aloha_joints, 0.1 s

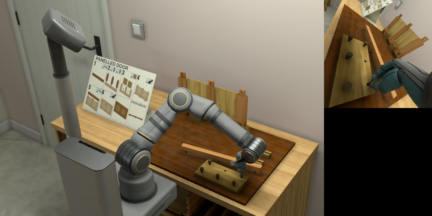R joints 12 51 -59 97 -105 -89 41, 369 -271 63, 0 0 -100, 71 71 0, 7, tips 13 29 104, 20 49 106, 5 49 105. Torso joints 574. Base. Camera -887 -927 1269, 65 53 -54, 60 -80 -6
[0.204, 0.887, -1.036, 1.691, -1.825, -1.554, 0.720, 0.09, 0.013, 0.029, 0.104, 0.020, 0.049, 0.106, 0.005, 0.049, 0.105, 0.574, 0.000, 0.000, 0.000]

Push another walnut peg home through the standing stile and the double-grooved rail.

[0.079, 0.781, -1.124, 1.764, -1.854, -1.523, 0.699, 0.00, 0.014, 0.041, 0.100, 0.019, 0.042, 0.104, 0.005, 0.043, 0.103, 0.574, 0.000, 0.000, 0.000]
